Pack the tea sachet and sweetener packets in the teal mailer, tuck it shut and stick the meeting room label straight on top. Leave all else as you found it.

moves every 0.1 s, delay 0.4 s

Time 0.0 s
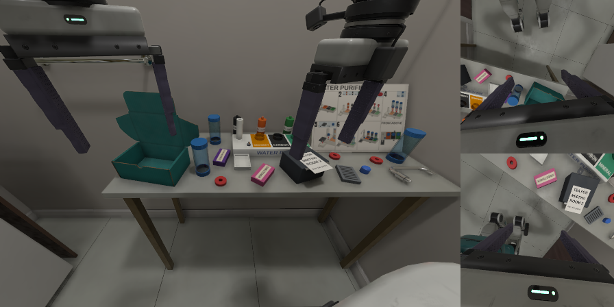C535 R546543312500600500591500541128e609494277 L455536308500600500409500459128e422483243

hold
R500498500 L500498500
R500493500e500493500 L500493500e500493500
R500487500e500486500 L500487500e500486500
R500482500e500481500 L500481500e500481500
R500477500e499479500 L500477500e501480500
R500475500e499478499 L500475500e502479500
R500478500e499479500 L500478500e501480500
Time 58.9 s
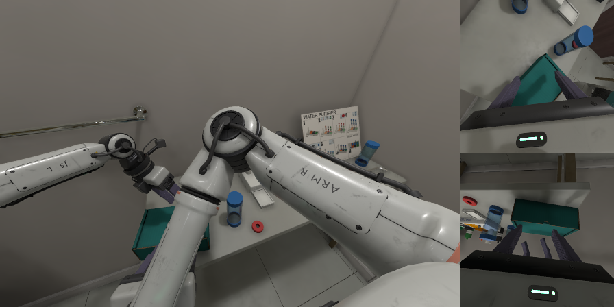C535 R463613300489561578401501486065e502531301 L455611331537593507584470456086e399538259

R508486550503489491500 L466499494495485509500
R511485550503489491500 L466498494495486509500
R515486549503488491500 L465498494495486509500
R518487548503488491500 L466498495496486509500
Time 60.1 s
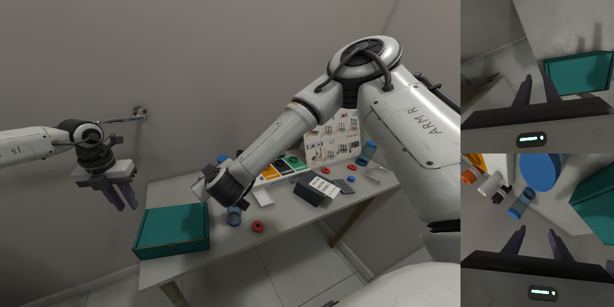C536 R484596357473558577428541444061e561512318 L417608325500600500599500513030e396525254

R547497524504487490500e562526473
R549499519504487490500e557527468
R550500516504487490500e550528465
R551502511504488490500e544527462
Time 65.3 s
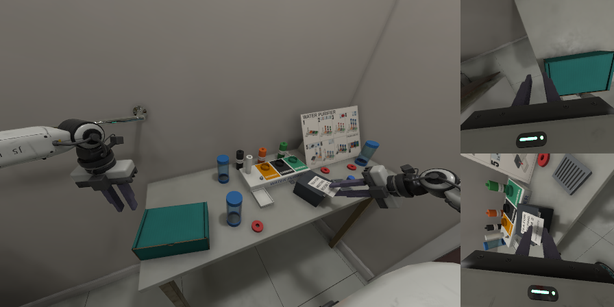C535 R603619353455570556544572446021e629563241 L417608325500600500599500513030e395525255

hold
hold
hold
hold
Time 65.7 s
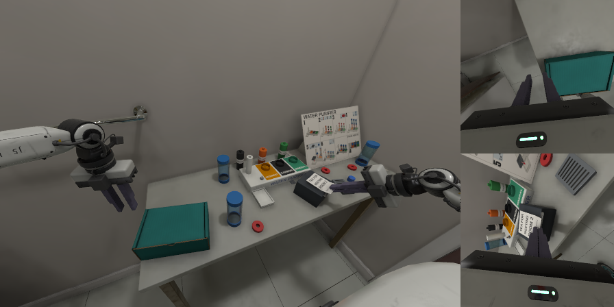C535 R603619353455569556544572446000e630563241 L417608325500600500599500513030e396525255

hold
R502499498
R502494499
R500487500
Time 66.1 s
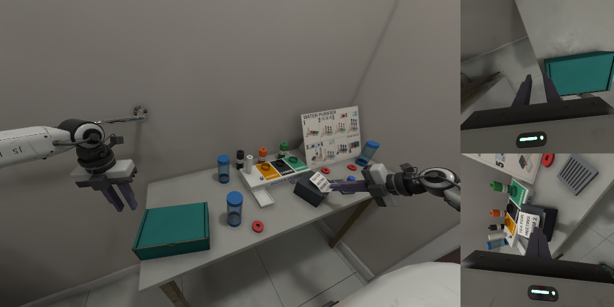C535 R602618354454568557543573447000e630563241 L417608325500600500599500513030e396525255

R499484501
R499483501
R498482502
R498479502e501497502
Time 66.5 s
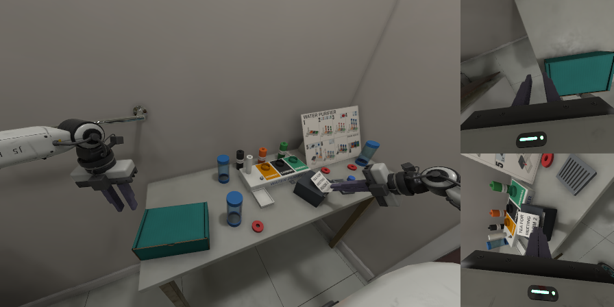C535 R603616353454569556543572446000e630561241 L417608325500600500599500513030e396525255

R498477501e500500502
R494475503
R488476506500501500500
R475480511500502500500
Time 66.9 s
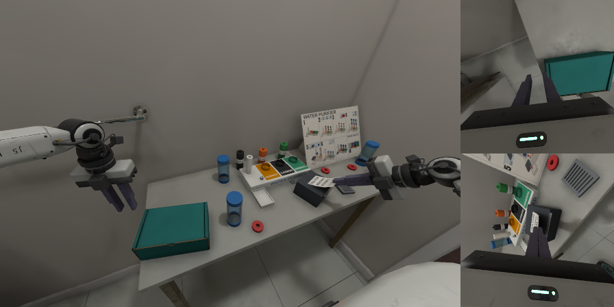C535 R602608354455570556544572446000e631559241 L417608325500600500599500513030e396525255

R461484517500503500500
R454486519499504500500
R452487518500504500500e500488528
R451487515500504500500e498490530
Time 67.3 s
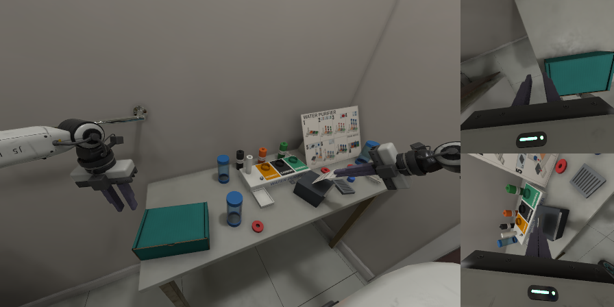C535 R598598356455570556543572446000e631557244 L417608325500600500599500513030e396525255

R450487512500504501500e496489532
R449487509500505501500
R449488506499505500500
R448488502499505500500
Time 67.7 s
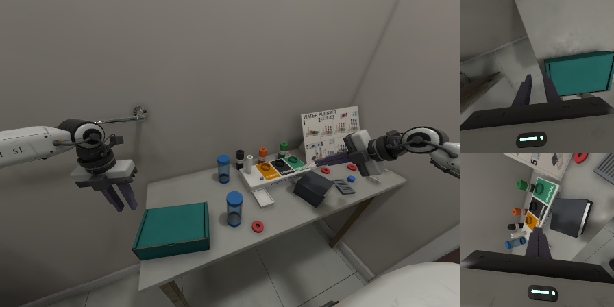C535 R578592364459570558541571443000e632550256 L417608325500600500599500513030e396525255

R448489500500505500500
R448491497500506500500
R448492494499506501500
R449494492499506501500
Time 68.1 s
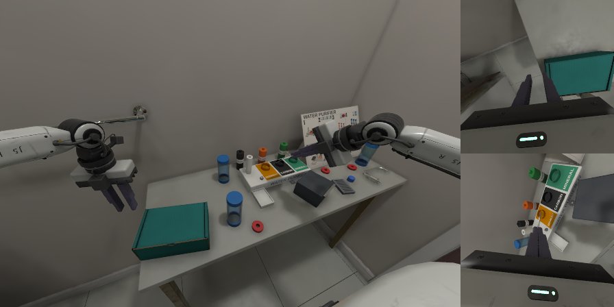C535 R555586368463571560537570439000e628544273 L417608325500600500599500513030e396525255

R449497490499506500500e465479543
R449499488499506500500
R450501486500506500500
R450505483499506500500
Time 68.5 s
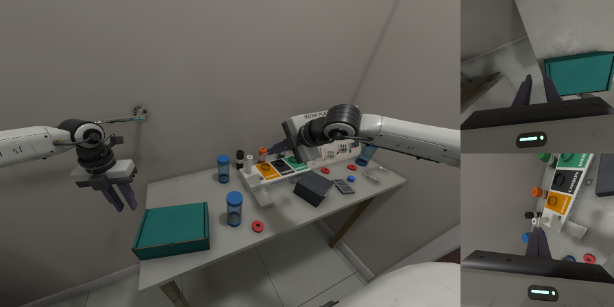C535 R532582366469571563532570436000e618537292 L417608325500600500599500513030e396525255

R451506482499506500500
R452509480499506500500e442490528
R453510478499505500500e440492522
R454512475499505500500e439496517
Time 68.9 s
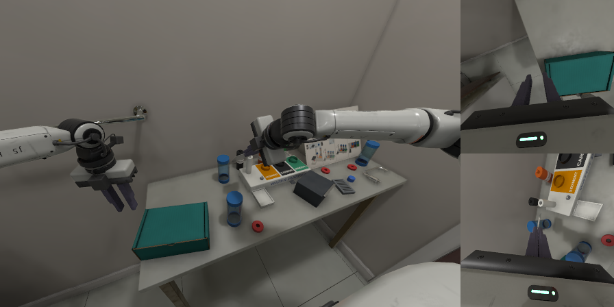C535 R510582361475572565526569433000e598529310 L417608325500600500599500513030e396525255

R456512473500505500500
R458513470500504500500
R460514468499504500500
R462514465499504500500
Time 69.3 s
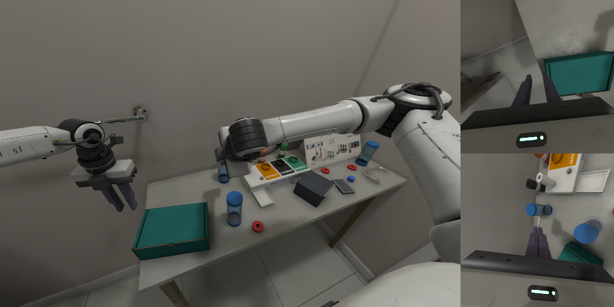C535 R489586352481573565520568430000e571526320 L417608325500600500599500513030e396525255

R464514463500504500500
R467514462500504500500
R471513463499504500500
R478510471
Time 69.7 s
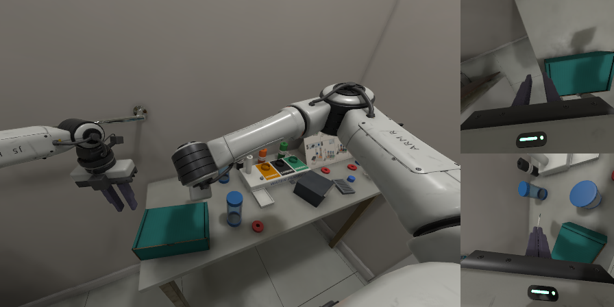C535 R470592339486574566515568428000e544528322 L417608325500600500599500513030e396525255

R486507482500501501500
R494503492
R498501498
hold
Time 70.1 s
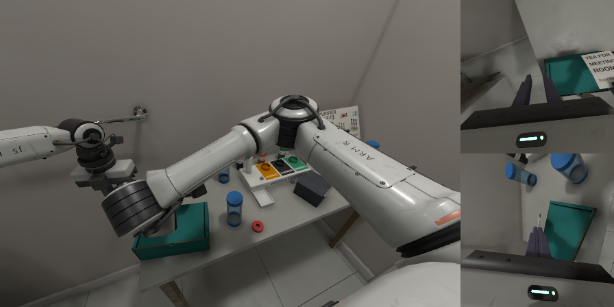C535 R456598323491574566511567427000e523533316 L417608325500600500599500513030e396525255

hold
R499506500 L507501501
R499512499 L516502502
R500514494 L530505503
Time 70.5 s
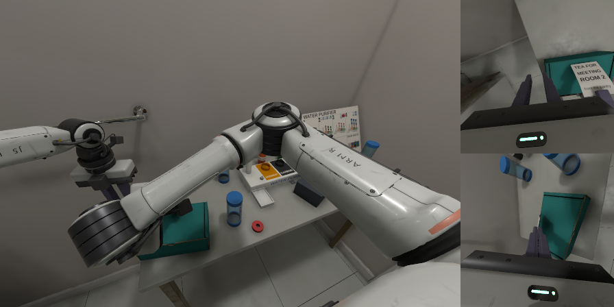C535 R453599320491574567510567427000e521534315 L417608325500600500599500513030e396525255

R502513489 L541506505
R502514488 L547507506
R502516489 L548508506
R501517490 L546509505
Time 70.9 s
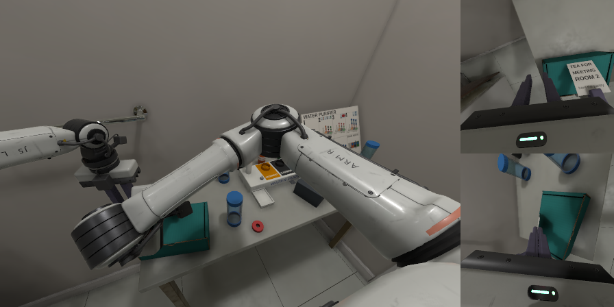C535 R453603319491574567510567427000e520536315 L422609326500600500599500513030e399525257

R501517492 L541511505
R501516494 L525516503
R501514497 L509519501
R500508499 L501517500
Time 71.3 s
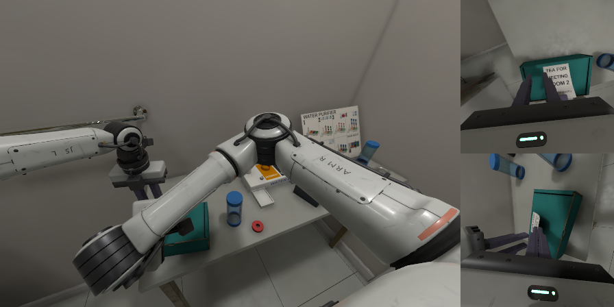C535 R454609314491574567510567427000e517540313 L442612328499600500599501513030e409527265

R500502500500500500514 L500513500
R500499500
R500498500 L500507500
hold
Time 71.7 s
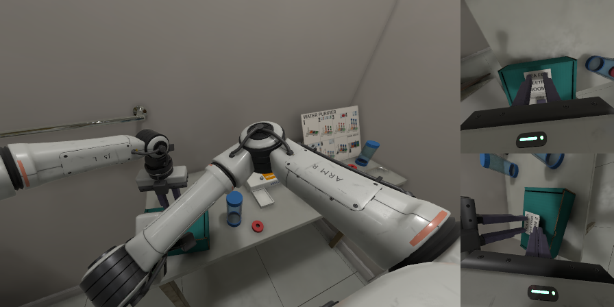C535 R454616312491574567510567427000e516543313 L451619329499600500599501513030e414531267

hold
hold
hold
hold
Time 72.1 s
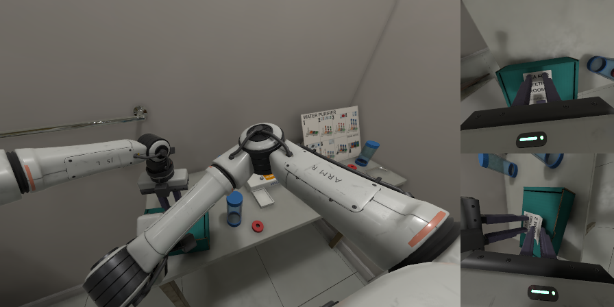C535 R454616313491574567510568427014e516543313 L451620329500600500599500513030e414531268

hold
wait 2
R499500502
hold
hold
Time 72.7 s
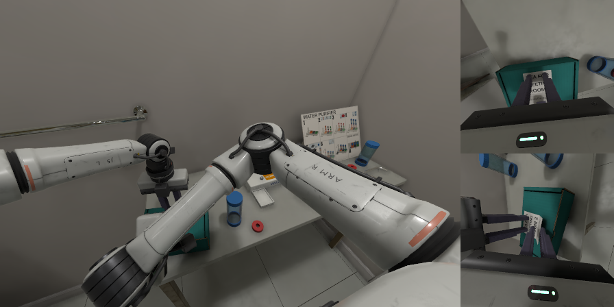C535 R454615312491574567510567427014e516543313 L451620329500600500599500513030e414532268

hold
R501498496
R502495490
R502493486e493493496
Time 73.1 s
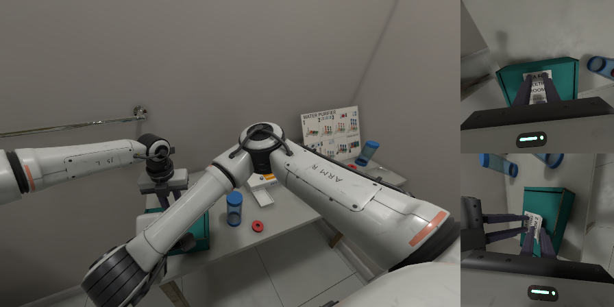C535 R454615313491574567510567427014e516543313 L451620329500600500599500513030e414532268

R503492484e491487494 L500506500e500498499
R508493482e493483495 L500500496
R513494482e493481494 L501494490
R514495484e494481494 L502494481
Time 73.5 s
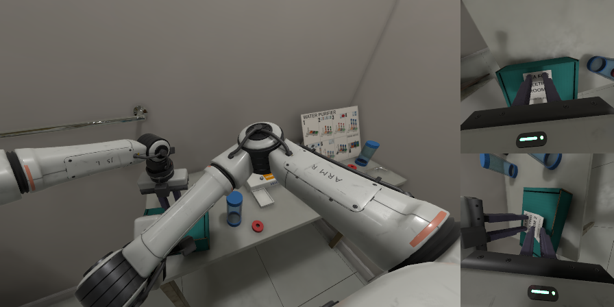C535 R454613309490574567510568427014e514542312 L451620329500600500599500513030e414531268

R512496488e496486496 L503498478
R507499493499500499500e499497499 L502507485
L500509496
L500507499
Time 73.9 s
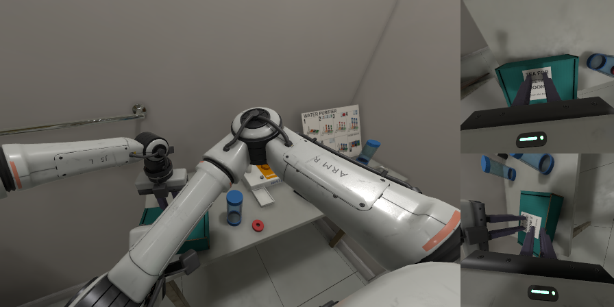C536 R459609301490574567510568427014e511533309 L452618324500600500599500513030e411527265

L501503499
L501498495
L502493489
L503493483
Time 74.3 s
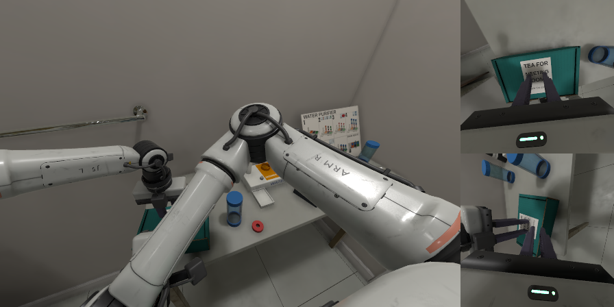C535 R461610299491574566510567426014e511533309 L452620321500600500599500513030e409527265

R500500500 L503499479
L502507485
L501510494
L500507499
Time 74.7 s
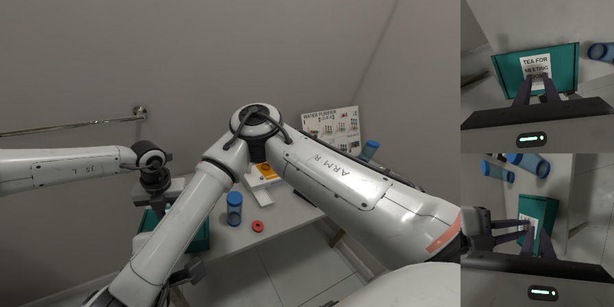C535 R461610299491574566510567426014e511533309 L453618316500600500599500513030e407525263

hold
hold
hold
hold
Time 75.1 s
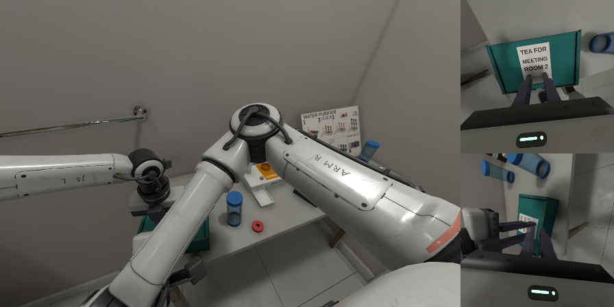C535 R461610299491574566510567426014e511533309 L454621312500600500599500513030e405525262

hold
R500500499
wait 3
R506499501500500500536e501490499 L500498500
R514497503e505481500 L499492500500500500540
R520494504e510485504 L494478500
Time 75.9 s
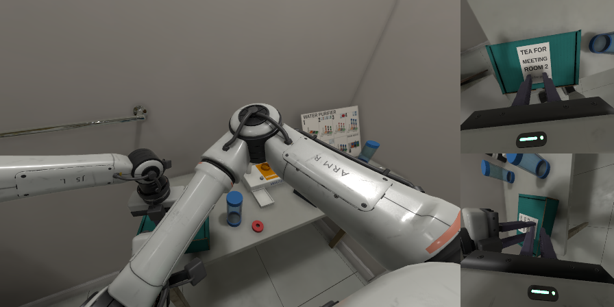C535 R461610299491574566510567426014e511533309 L454621312500600500599500513030e405525262

R523493503e514489507 L487466500
R521493503e512485504 L480459500
R516495503e508481500 L477460500
R508497501e503486498 L481468500
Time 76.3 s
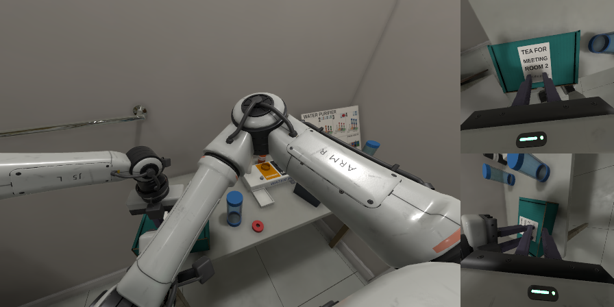C535 R466608299490574566510567426048e513527310 L453616312500600500599500513030e404522260

R503500500 L487480500
L494490501
hold
hold
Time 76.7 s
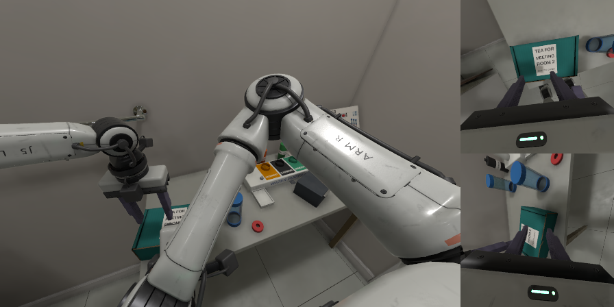C535 R473606300490574566510567426050e517521311 L444600312500600501599500513070e399515254

L500501500
hold
hold
hold
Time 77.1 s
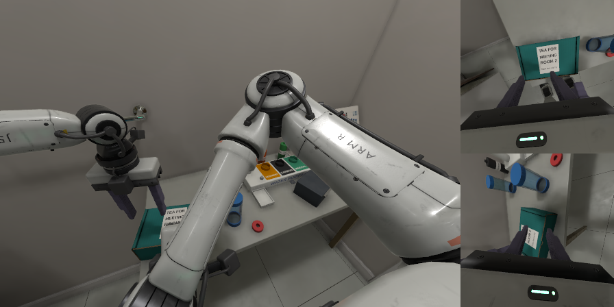C535 R473606300491574566510567426050e517521310 L442597312500600500599500513070e398514253

hold
hold
hold
hold
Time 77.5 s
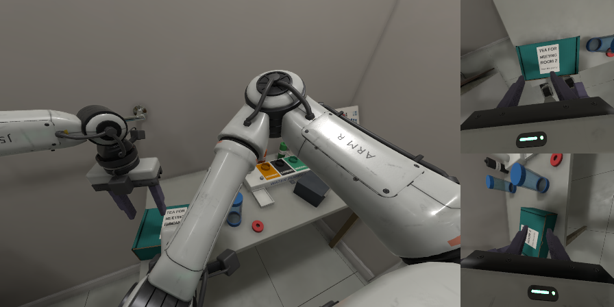C535 R473606300491574566510567426050e517521310 L442597312500600500599500513070e398514253

hold
hold
hold
hold
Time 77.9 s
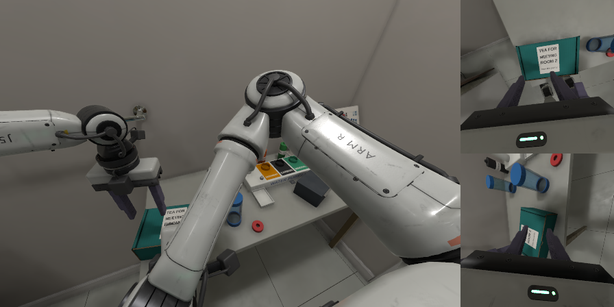C535 R473606300491574566510567426050e517521310 L442597312500600500599500513070e398514253

done
